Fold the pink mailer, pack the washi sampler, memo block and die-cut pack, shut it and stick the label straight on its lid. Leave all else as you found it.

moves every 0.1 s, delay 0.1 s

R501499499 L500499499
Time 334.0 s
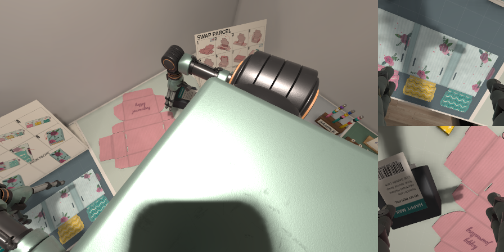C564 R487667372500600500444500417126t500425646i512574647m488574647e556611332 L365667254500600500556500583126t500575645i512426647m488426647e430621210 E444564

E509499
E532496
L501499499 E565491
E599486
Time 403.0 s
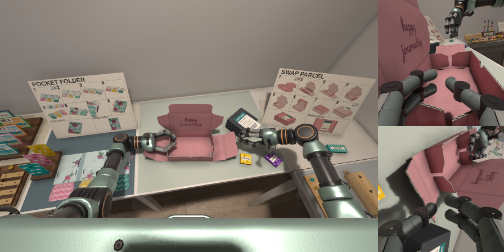C556 R563661340423559523445420522010t500486645i512513646m488513646e602621243 L482671343599510511509516402011t500515645i512487646m488487646e430627267 E500556

R519526519502473488500
R509532510501484493500 Lt500501501
R502536504
R499534499499499498500
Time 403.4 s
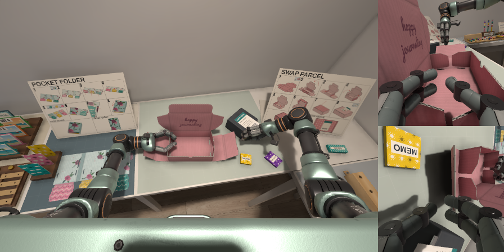C556 R570673345427568501432427500010t500486645i512513646m488513646e594618268 L482671343599510511509516402011t500515646i512487646m488487646e431628267 E500556

R498525500
R498513500
hold
hold
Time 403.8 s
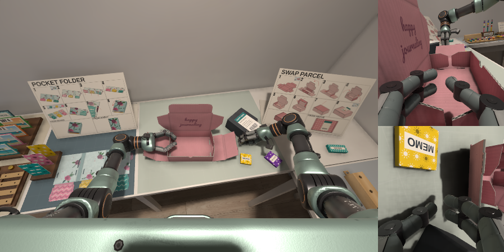C556 R569682346428569500431428501010t500486645i512513646m488513646e590618272 L482671343599510511509516402011t500515646i512487646m488487647e431628267 E500556

Lm500501500
Lt500500499
hold
R500500500 Lm500501500
R500500501
hold
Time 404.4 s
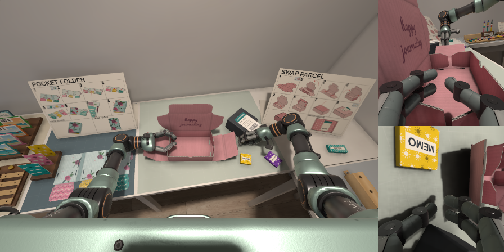C556 R569682346428569500431428501010t500486645i512513646m488513646e590618272 L482671343599510511509516402010t500514645i512487646m488486647e431627267 E500556

hold
Lt500501501
hold
R495496500t500497500i500503500m500503500
R487492500 Lt500501500m500501499
R481488500501500500500t500494500i500506500m500506500
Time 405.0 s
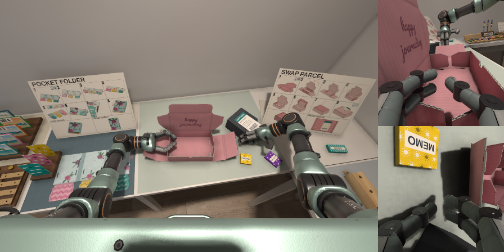C556 R569682346428569500431428501011t500485645i512513646m488513646e590618272 L482671343599510511509516402011t500514646i512487647m488486647e430627267 E500556

R478486500
R478486499t500493500i500508500m500508500
R477486499m500508501 Lt500502501
R478487500m500508501
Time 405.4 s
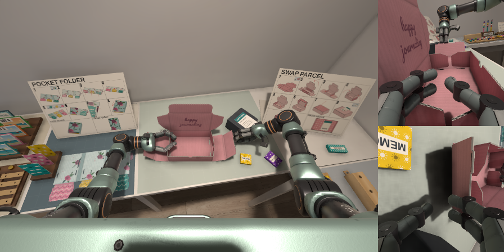C556 R560676346428569501431428500022t500479645i512519646m488518646e587621269 L482671343599510511509516402010t500514645i512487647m488487646e430627267 E500556

R481487500
R486490500m500504500 Lm500502500
hold
Rm500501500 Lt500501500
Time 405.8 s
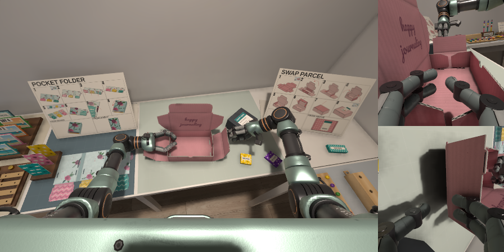C556 R553671346428570501430428500031t500476645i512523646m488525647e584623267 L482671343599510511509516402011t500515646i512487647m488486646e431627267 E500556

R500500500
Rm500499500 Lm500502500
R494497500t500495500i500504500m500504500
R484493500500500499500
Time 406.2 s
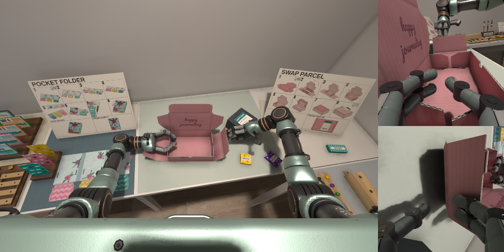C556 R553671346428569501431428500032t500476645i512523646m488526647e584623267 L482671343599510511509516402011t500515646i512487647m488487647e431627267 E500556

R476491500499500498500t500493500i500507500m500508500
R473491500499500498500t500495500m500507500
R473493500500500498500t500495500i500506500m500509500
R471494500500500498500
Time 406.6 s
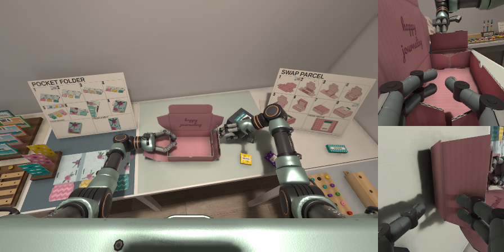C556 R543668346430571500429430501045t500469645i512530646m488531646e579625267 L482671343599510511509516402010t500514646i512487646m488487647e431627267 E500556

R471498500500500497500m500506500
R472504500500500495500
R475510499500500494500m500502500 Lm500500499
R478516499500500493500m500501500
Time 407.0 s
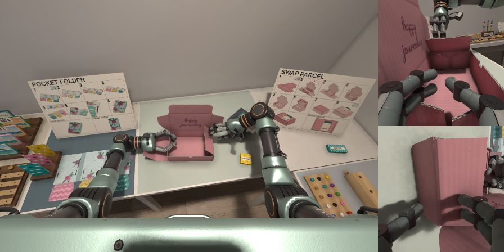C556 R532668347434575501425434501051t500467645i512532646m488537646e569627267 L482671343599510511509516402010t500514646i512487647m488487647e431627267 E500556

R484520499500500492500t500501500i500499500m500496500
R491522499500500491500 Lm500499500
R497518500500500492500t500505500i500500501m500488500 Lt500502500m500499501
R500512500500500494500t500505499i500497500m500497500
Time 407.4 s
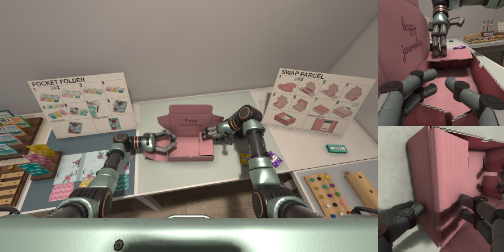C556 R527676346442582500418442501049t500467645i512532646m488534646e560628267 L482671343599509511509516402010t500514646i512487647m488487646e431627267 E500556

R501507500500500495500t500505499i500495500
R502506500500500496500t500506499i500494499m500498499 Lt500502500
R502506500500500497500m500496499
R502505500i500495500
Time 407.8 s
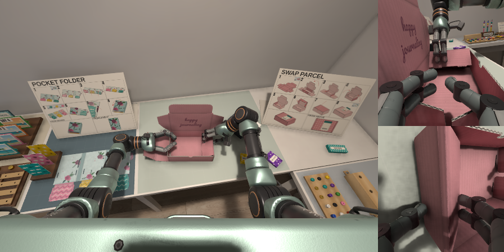C556 R527679347448585500415448501041t500473644i512530646m488531646e558628267 L482671343599509511509516402011t500514645i512487646m488486647e431627267 E500556

R502504500t500503500i500495500
R503504499t500503500i500495500m500497500
R503504499t500504499i500495499m500497500
R504504499t500505499i500494499m500496500
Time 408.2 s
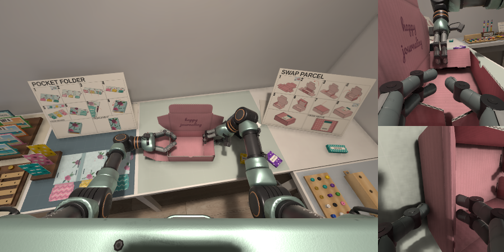C556 R528681347448586500414448501035t500476644i512527646m488528646e558628267 L482671343599509511509516402011t500514645i512487646m488486647e431627267 E500556

R505503500t500505499i500492499m500495500
R505502500t500505499i500492498m500494499
R504502500t500506499i500492499m500494499
R504504500t500506499i500491499m500493499 Lt500503501
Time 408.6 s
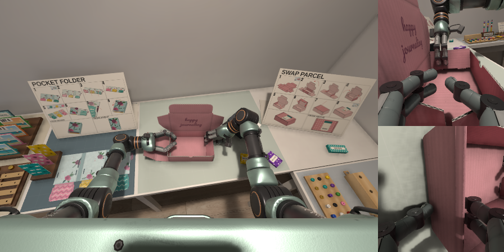C556 R529682346448586500414448501027t500481643i512525646m488525646e559628267 L482671343599509511509516402011t500514645i512487647m488487647e431627267 E500556

R504506500t500506499i500490498m500492499
R504508500t500506498i500488497m500491498
R504509499t500506499i500487497m500489498 L501506497499500499500t500502501
R504509499t500505499i500486496m500488497
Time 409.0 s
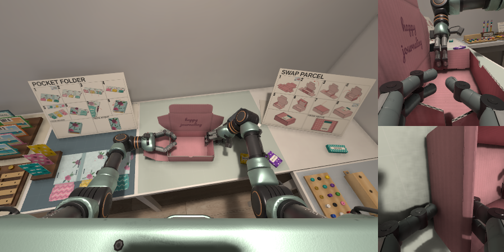C556 R530684347448585500415448501019t500487642i512523646m488523646e560628268 L482671343599509510509516402011t500515645i512487646m488486647e431627268 E500556

R504507499t500504499i500485496m500488497
Rt500504499i500485496m500488497
Rt500505499i500485496m500488497
Rt500505499m500488497
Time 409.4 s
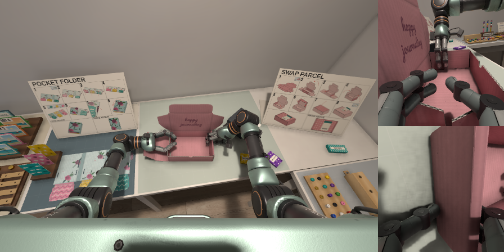C556 R531685347448585500415448501011t500491641i512518645m488519645e560628268 L482671343599509510509516402011t500515646i512487646m488486647e431627268 E500556

Rt500506498i500486495m500488496
Rt500507498i500485495m500488496 Lt500501500
Rt500508498i500485495m500487496
Rt500509497i500485495m500487496 Lm500501500
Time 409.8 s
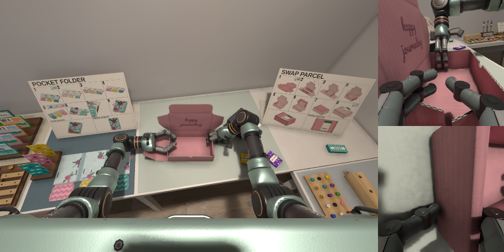C556 R531685347448586500414448501006t500492641i512515645m488516645e560628268 L482671343599509510509516402011t500515646i512487646m488486647e431627268 E500556

R501503499t500510496i500485494m500487495
Rt500511496i500483494m500486495 L502503497
Rt500511495i500482493m500485494 L502499497t500501500i500501500m500502500
L501492496t500495500i500505500m500506500
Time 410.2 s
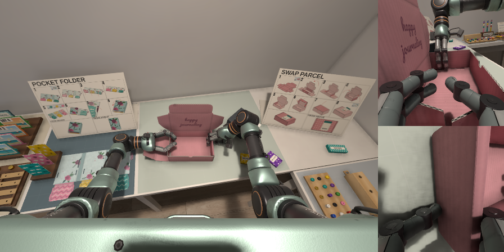C556 R531685347448586500414448501005t500493641i512515645m488515645e560627268 L482671343599510510509516402011t500515646i512487647m488486647e431627267 E500556

Rt500512494i500481492m500483493 L501483495
R497503500 L507479492497501501500i500505500m500506500
R490503502t500513494i500479492m500482493 L515480487493504505500t500495500i500505500m500506500
R483503504t500514493i500479491m500482492 L523484484490506508500t500495500i500505500
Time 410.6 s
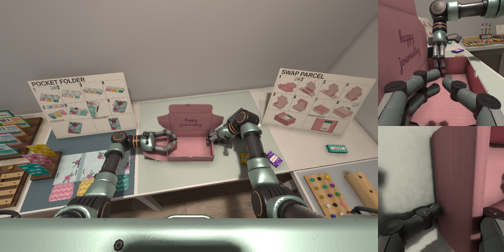C556 R530685347449586500414449501004t500494641i512515645m488515645e560628267 L484665340599512509507513401001t500510646i512491647m488492647e430629262 E500556

R479503504 L527487484489507508500t500493497i500505498m500506497
R478503505t500516492i500478490m500481491 L533493486491505506500t500482491i500514494m500514493
R477503504 L540499489496503503500t500474484i500521489m500521488
R479503504500501500500 L541504491499501501500t500477486i500518490m500519490
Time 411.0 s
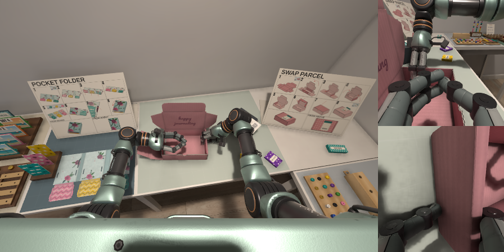C556 R523685349449586500414449501004t500494641i512514646m488515645e555626270 L496661333598522499499500400000t500503644i512497645m488498645e437631257 E500556

R482503503 L535505494t500485491i500512494m500513493
R487503501 L528505497t500493496i500505497m500506497
R493503500 L520504498t500499499i500501500m500502500
L513502499t500502501i500498501m500499501
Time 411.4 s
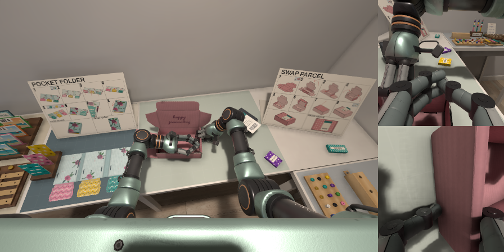C556 R517685351449586501414449501004t500493641i512514645m488515645e550625271 L510663331597522498498500400000t500503644i512498645m488498645e448631255 E500556

Lt500502500m500499500
L501499500i500499500
hold
hold
L500504500
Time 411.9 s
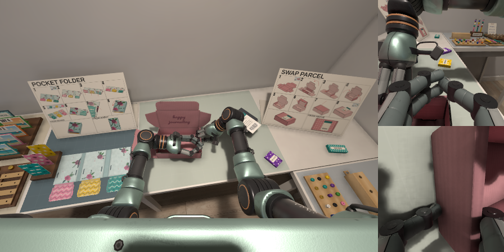C556 R516685351449586501414449501004t500493641i512514645m488515645e550625271 L512664331597523498498500400000t500505644i512496646m488497646e451631255 E500556

L501511501500499500500
L501513501
R498505499 L501510500
L500508499
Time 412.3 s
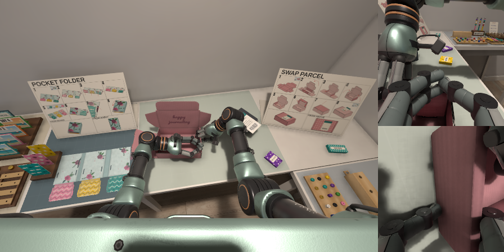C556 R517685351449586501414449501004t500493641i512514645m488515645e550625272 L513667331598522499499500400000t500505644i512496646m488497645e451631256 E500556

R498506499 L499511499
R498507499t500515493i500477489m500480491 L499513499
R498508499 L499515498
L499515498i500501500
